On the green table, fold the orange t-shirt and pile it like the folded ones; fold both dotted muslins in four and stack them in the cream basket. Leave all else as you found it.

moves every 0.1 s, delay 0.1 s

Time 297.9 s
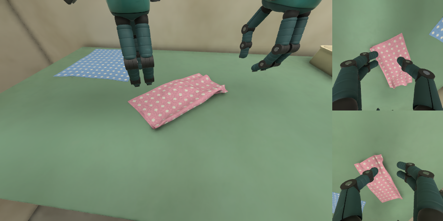C545 R550526322498600507518507402041t500470646i512528647m488529647e606455268 L487526311500600507482493598042t500530646i512471647m488471646e415453296 E507546

R489503489498515501500 L500503524499516499500
R488504489498516501500 L502503524498517499500
R487504490498516501500 L503504523498516499500
R487504491498516501500 L504505521499516499500
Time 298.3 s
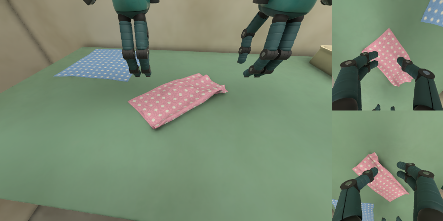C545 R545528318498600505494505400041t500470646i512528647m488529647e605456270 L488528321503600504506496600042t500530646i512471647m488471646e417456296 E507546

R486505492498515501500 L504505519499516500500
R486505493498515501500 L505504518499515500500
R486505494499514501500e492500506 L506504517499514500500
R486505495499514501500 L507505515499514499500
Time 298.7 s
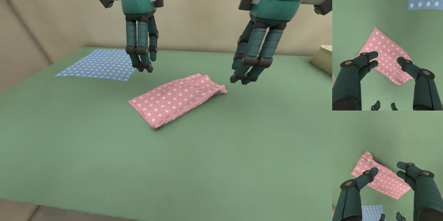C545 R539530314498600503471502404041t500470646i512528647m488529647e602456272 L490530329503600501529498596042t500530646i512471647m488471646e422458298 E507546

R486505497499513501500 L507505513499513499500
R486505498499512501500 L507505511499513500500
R486505499500512501500 L507506510499512500500
R487506499500512501500 L508506509500511500500
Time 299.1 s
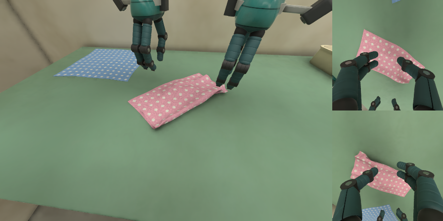C545 R533532313497600502453501412041t500470646i512528647m488529647e598458274 L493532334504600498547500588042t500530646i512471647m488471646e427461299 E507546

R488506500500511501500 L508506507500511499500
R488506501500510501500 L507506506500511499500
R488507502500510500500 L507507505500510500500
R488507502500510500500 L508507504500510500500
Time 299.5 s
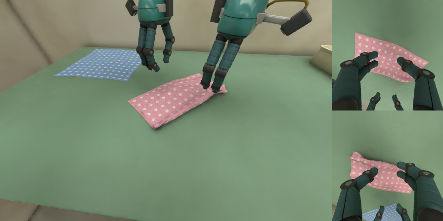C545 R528535314496600503440500420041t500470646i512528647m488529647e594460276 L496535337504600497561500580042t500530646i512471647m488471646e432463299 E507546

R488508502501510501500 L508508503500510499500
R488509503501510501500 L508508502500510499500
R489509504501510500500 L507509502500509500500
R489509504500509500500 L507510501500509500500
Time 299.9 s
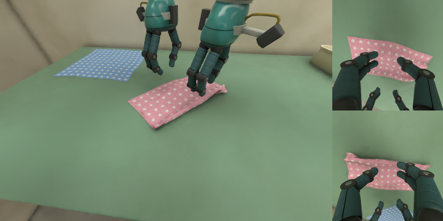C545 R522538315496600504428500430041t500470646i512528647m488529647e589463279 L500538338504600496572500570042t500530646i512471647m488471646e437466299 E507546

R491510505500508500500 L506510500500509499500
R491511505501508500500 L506510500500508499500
R492510505501507501500 L505510500500507500500
R494509504500506501500 L504510499499506500500
